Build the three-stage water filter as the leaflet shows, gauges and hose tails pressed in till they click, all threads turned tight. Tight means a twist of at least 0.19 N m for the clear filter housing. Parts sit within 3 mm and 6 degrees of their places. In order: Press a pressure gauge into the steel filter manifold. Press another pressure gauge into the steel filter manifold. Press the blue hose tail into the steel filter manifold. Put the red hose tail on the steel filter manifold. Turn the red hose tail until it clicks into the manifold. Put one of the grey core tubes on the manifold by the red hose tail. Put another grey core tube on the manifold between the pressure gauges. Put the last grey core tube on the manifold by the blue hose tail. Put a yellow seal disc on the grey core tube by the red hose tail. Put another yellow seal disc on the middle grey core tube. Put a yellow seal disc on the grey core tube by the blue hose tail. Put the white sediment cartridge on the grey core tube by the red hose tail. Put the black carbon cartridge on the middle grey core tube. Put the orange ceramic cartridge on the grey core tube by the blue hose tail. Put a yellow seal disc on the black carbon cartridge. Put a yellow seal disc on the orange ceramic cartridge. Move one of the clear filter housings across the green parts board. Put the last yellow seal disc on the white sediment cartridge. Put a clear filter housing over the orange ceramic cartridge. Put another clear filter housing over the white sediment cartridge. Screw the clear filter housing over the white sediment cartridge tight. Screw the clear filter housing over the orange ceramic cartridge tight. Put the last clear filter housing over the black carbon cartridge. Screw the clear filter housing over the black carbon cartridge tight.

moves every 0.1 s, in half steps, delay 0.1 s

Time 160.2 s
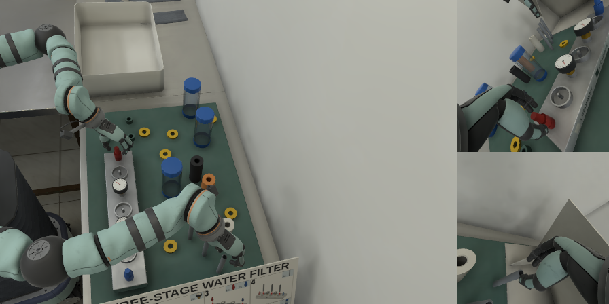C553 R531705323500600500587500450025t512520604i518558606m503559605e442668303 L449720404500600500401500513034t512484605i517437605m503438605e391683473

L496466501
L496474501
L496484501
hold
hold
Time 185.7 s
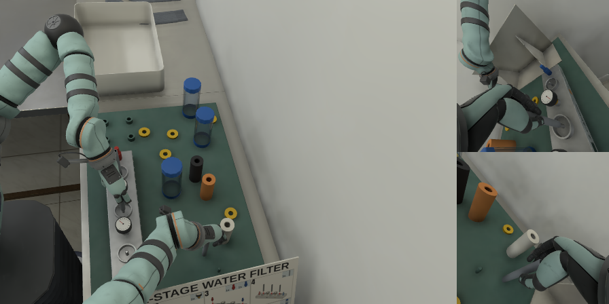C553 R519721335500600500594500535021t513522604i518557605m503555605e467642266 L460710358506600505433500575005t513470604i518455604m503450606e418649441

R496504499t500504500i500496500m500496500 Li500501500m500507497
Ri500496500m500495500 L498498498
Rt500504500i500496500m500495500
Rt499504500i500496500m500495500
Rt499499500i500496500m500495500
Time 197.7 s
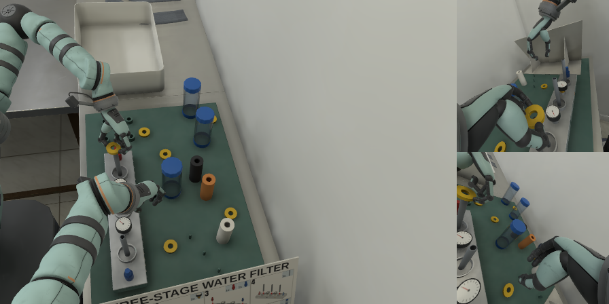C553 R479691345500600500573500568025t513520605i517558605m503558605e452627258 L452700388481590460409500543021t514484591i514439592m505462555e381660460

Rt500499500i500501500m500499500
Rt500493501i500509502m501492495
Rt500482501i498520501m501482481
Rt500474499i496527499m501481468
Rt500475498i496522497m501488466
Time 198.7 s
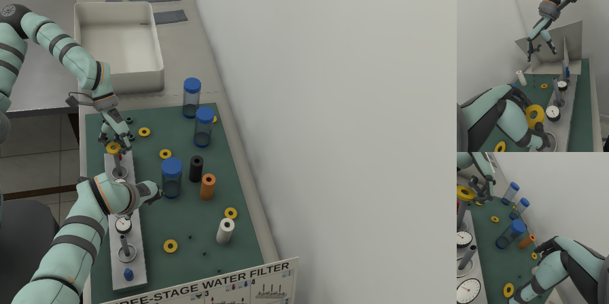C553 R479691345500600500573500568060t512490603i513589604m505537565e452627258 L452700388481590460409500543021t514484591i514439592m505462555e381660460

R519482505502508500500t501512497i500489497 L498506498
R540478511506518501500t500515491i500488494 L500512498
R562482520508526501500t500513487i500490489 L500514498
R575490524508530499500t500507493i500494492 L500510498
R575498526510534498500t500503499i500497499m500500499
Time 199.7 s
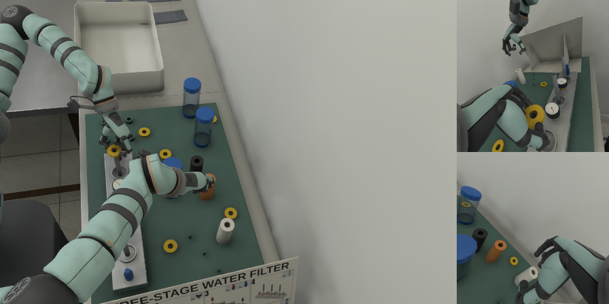C553 R508691356501599512595495529033t513508593i513571595m506536562e458629276 L452704389481590460409500543021t514484591i514439592m505462555e381661460

R556528517510534498500t500502499i500500499m500500501e516526558
R551534516510534498500t500503498i500498499m500500499
R547538514512536498500t500499500i500501500m500500501
R545542515512536498500t500501499i500498499m500500499
R543546513510534498500t500496499i500502498m500500502
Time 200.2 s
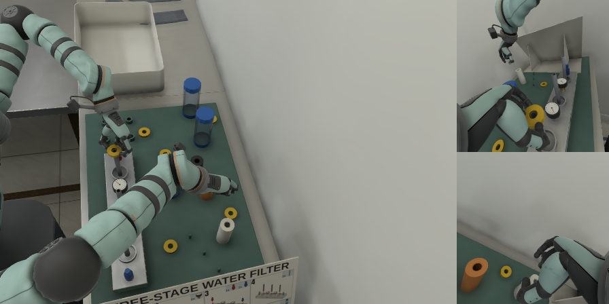C553 R524700362506598520600494496026t513513592i513567593m505536561e461636291 L452704389481590460409500543021t514484591i514439592m505462555e381661460

R539552512510534498500e523560549
R534560510510536498500m500500501e520566547
R530566507510536500500t500499500
R526570508510534498500e515574542 Le506500499
R519574505510532498500e515580538
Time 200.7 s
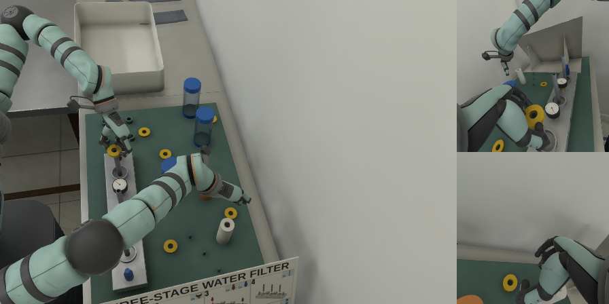C553 R535716366513596525593497463031t513509591i513569592m505536562e466651304 L452704389481590460410500543021t514484591i514439592m505462555e381661460

R513578502510530498500e508578537
R504570501508524499500
R500554498504516499500
R497532496502508500500
hold
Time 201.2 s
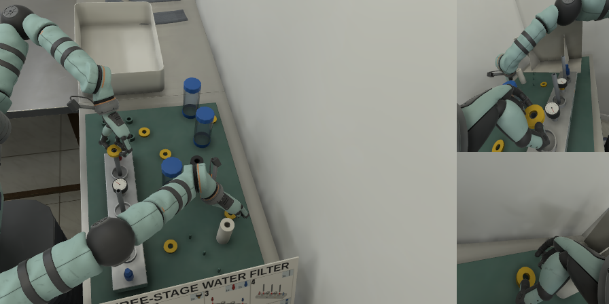C553 R539737367520594527580500440031t513509591i513569592m505536562e468669313 L452704389481590460409500543021t514484591i514439592m505462555e381661460

R497498496
hold
hold
R495510495 L500516498
R495522493t500502500i500497500 L500538498
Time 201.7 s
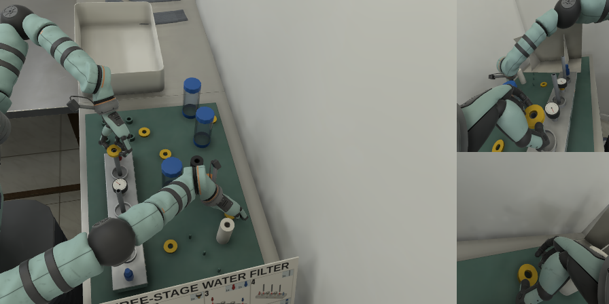C553 R539738367521594527580500440031t513509591i513569592m505536562e468670313 L452704389481590460409500542021t514484591i514439592m505462555e381661461

R495524495t501505500i501495500 L499556496
R495520497 L497568496
R497510496i501495500 L498570498
Rt500504500i500495500 L498568498
Ri500495500 L497556496t500498499i500505498
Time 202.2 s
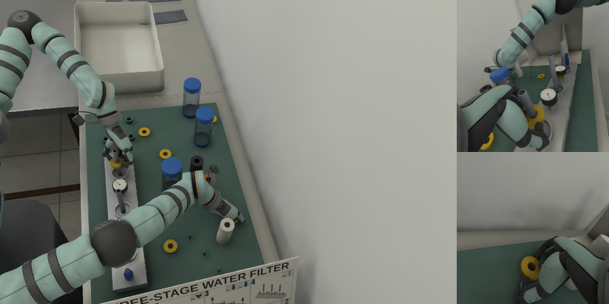C553 R538743367520594527580500440024t513513591i514564592m505536562e468672313 L452720389481590460410500543021t514484591i514439592m505462555e384665461

Rt500500499i500499500 L498538498i500504499
Rt500501499i500497499m500500499 L498522498t500499500i500501500
Rt500504499i501495498m500500497 L499508496t500501500i501499500
R498494498t500506499i501493498 Lt500502500
R498488498i501494498m500500497 L498498498t500503500i500498500
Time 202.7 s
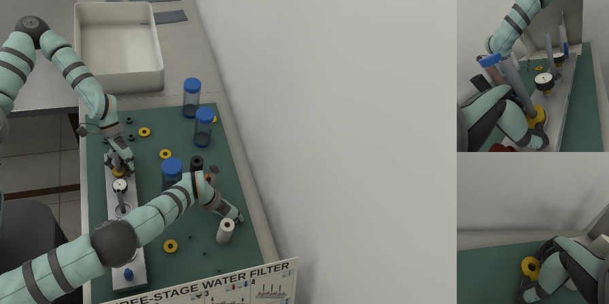C553 R538743366520594527580500440022t513514591i514561591m505536561e468672313 L452730389481590460410500543022t514484591i514438592m505462555e387669462

R497472496t501507498i501493498m500500497 Lt499503500i499498500
R495454497t501508498i501492498 L498492498t499505500i499493500m500500501
R492432501500498500500m500500497 L497466496t498504500m500501504
R489414508500494500500 L497436496t499503500i499495499m500500505
R482402513500486500500 L499414496m500500505e485466494
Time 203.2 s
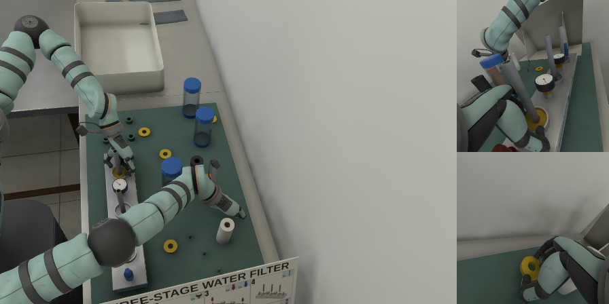C553 R538734367520594528580500440020t514516591i514561592m505537557e468666312 L452728389481590460409500543030t513490591i513432592m505463556e386668462

R471402519500476500500m500500498 L499404496m500500504
R461406521500472500500 L500396498
R449412521500470502500 L507402505
R437422521500468502500m500501498 L533440527
R426432519500466500500 L561486548500498500500
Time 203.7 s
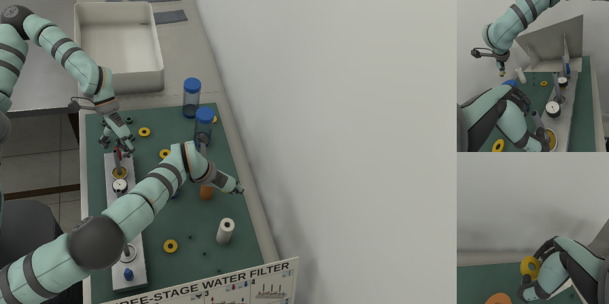C553 R529709373514594531591500459020t514516591i514561592m505537554e465649305 L453703389481590460409500542032t512491591i513430591m505463562e381660460

R418444516500464500500e481448463 L573522559500494500500
R413456511500464502500e481454463 L573542559
R405466504500464502500 L566556554502494498500
R402474498500464502500 L559566549502492498500
R401480490500464502500 L552574544502492498500
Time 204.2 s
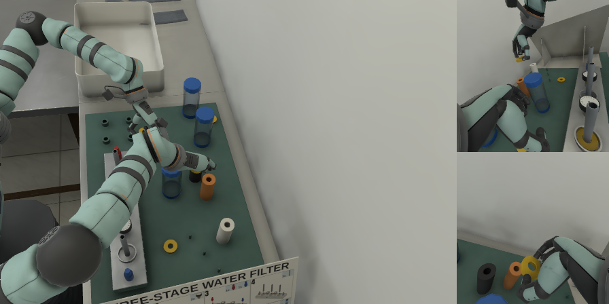C553 R503694377503594534600499495021t514516591i514561592m505538553e459633291 L473710406483590459408500539032t512491591i513430591m505463562e392667460

R398488485500464502500 L547584539502492500500
R399496479500466502500 L535586528502494500500e534538496
R402502472500466502500 L521582519502496498500e530532495
R403508464499468504500 L510566509e522528496
R407514457499472504500 L502548502502498500500e516526497
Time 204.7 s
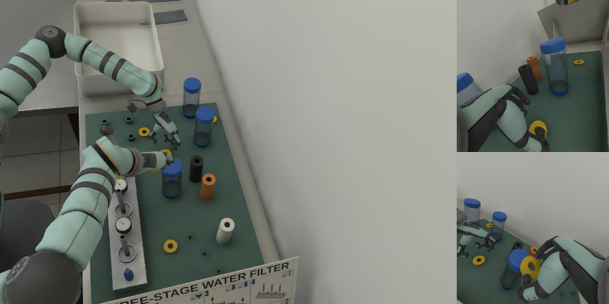C553 R476693372491594533596499528021t514516591i514561592m505538553e456627278 L483732415485590458406500534032t512491591i513430591m505463562e400676459

R425520450500476502500 L500524498e510518498
R442524447500480502500 L498506498
R465528461498488502500
R486528478t499506498
R496520490
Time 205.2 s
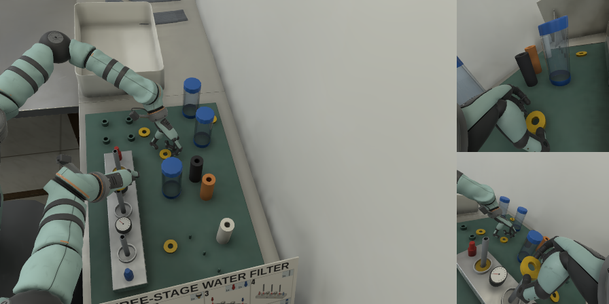C553 R460698361486594531590499544021t514516591i514561592m505538553e456628269 L483737415485590459406500534032t512491591i513430591m505463562e401678459

hold
R498498498
hold
hold
hold
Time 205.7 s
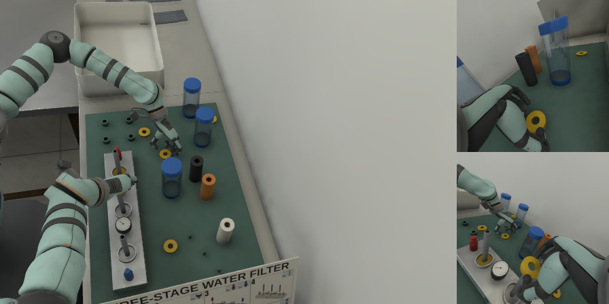C553 R460701360485594531590500544021t513516591i514561592m505538553e457629269 L483737415485590459406500534032t512491591i513430591m505463562e401678459

hold
hold
hold
hold
hold
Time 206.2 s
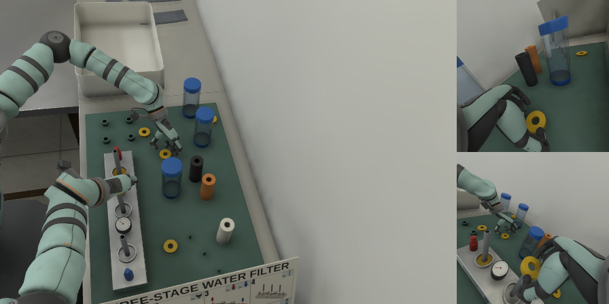C553 R460701360485594531590500544021t513516591i514561592m505538553e457629269 L484737415485590459406500534032t512491591i513430591m505463562e401678459

R497504496 L498508498
R495510495 L498520498t500498499i500503500
R495514495 L500524498t501496499i501505500
R497512496 L500520498
R498506498 L498510498t501495500i501505500
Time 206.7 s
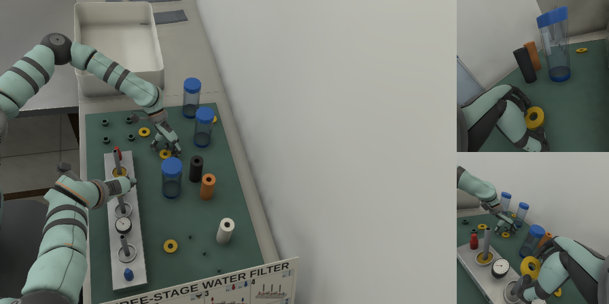C553 R459703360485594531590500544021t513516591i514561592m505538553e458630269 L484741415485590459406500534029t513489591i513432591m505463562e401680459

R498500498 Li500505500
Lt500496500
Li500505500
Lt499500500i500501500
Lt499498500i500503499m500500499
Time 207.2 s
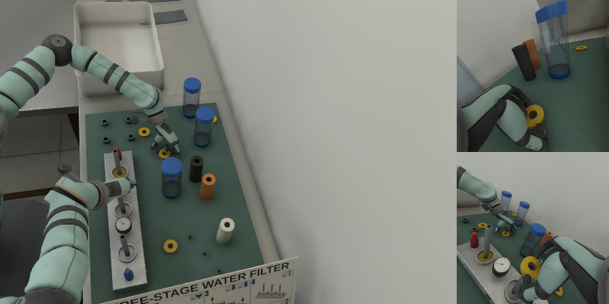C553 R459704360485594531590500544021t513516591i514561592m505538553e459631270 L483743415485590459406500534023t514486590i514438591m505463562e402681459

R500500498 Lt500495499i501505498m500500497
R498516498 Lt500494499i501506498
R497536496 Lt500493499i501507499m500500497
R499556496 Lm500500497
R502568498 L499498496
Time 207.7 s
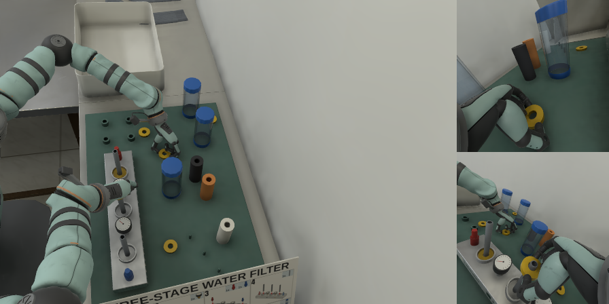C553 R459709360485594531590500544021t513516591i514561592m505538553e461633272 L483743415485590459406500534021t514485590i514439591m505463559e402681459

R500572498e534548531 Li501507498m500500497
R497570496
R497556496
R500540498t499505499i501493498 Lm500500498
R500522498t500502500i501498500
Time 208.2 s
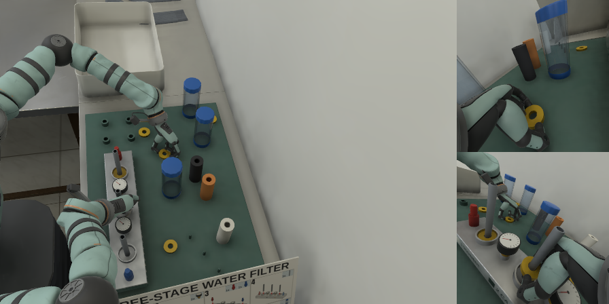C553 R459728360484594531590500544021t513516591i514561592m505538553e470647279 L483743415485590459406500534021t514485591i514439591m505463555e401681459

R500510498t500499500i500501500
Rt500498500 Lm500499498
Rt500498500i499502500
Rt499497500i499502500
R497492496t499495500i499507500m500500501 L499496496
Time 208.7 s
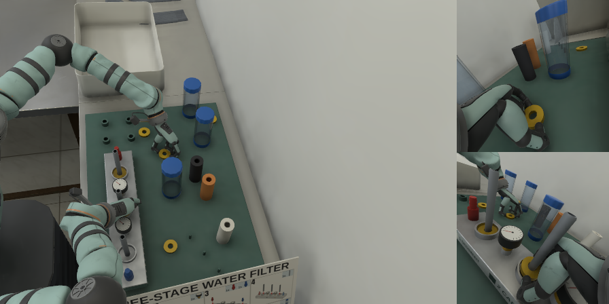C553 R459731360485594531590500544023t513514591i514563592m505538553e471649280 L483743415485590459406500534021t514484591i514439591m505462553e401681459

R497466496t498493501i499508499m500499505 L499480496
R500436498t499496500i499505499m500500505 L497456494i501506498
R498412498t501499500m500500505e459434475 L492430487500496500500t499497499i500504499
R496398499t501501499m500500505 L490412479500492500500t499498499i500503499m500501501
R497392496500502500500 L486404468500490500500i500504499m500501502
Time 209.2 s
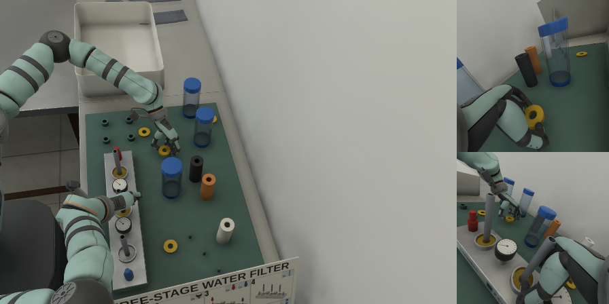C553 R460716360485594531590500544033t512508591i513570591m505537558e462635273 L483732413486590458405500532021t514484591i514439592m505462552e398674460

R509396492498506500500m500499503 L482404456500488500500t500497499i501505499
R540420483494516499500m500500502 L479410447500488500500i501506498e486450492
R572448471488524500500 L477416439500486500500t500496499i501507498m500499499
R589472464486530500500 L478422429500486500500t500495499
R591492464486534498500 L477430423500486500500t500494498i501508497
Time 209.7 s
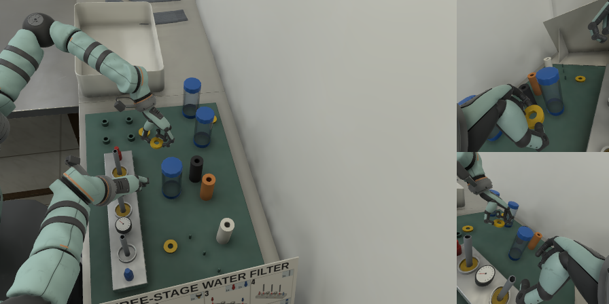C553 R468696356488595528594502534031t513509591i513570591m505537562e454626266 L478710402491590458402500521021t514484591i514439591m505463554e394662458

R589504464483536497500 L474438419500484500500
R585510465483536497500 L473446413498484500500
R583512466484534499500 L476454407498484500500
R583518466484534499500 L477464400500484500500e546452458
R585524465483536497500 L481476398500484500500
